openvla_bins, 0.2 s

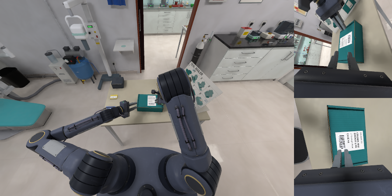R 78 28 820, -32 34 88, 5 -93 38, 7. L -89 57 747, 67 -22 71, -2 95 32, 26. Base. Head 0 52. Camera 791, 0 -62 -78

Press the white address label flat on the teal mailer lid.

168 126 110 129 128 128 110 128 128 128 128 128 128 116 128 128 128 128 128
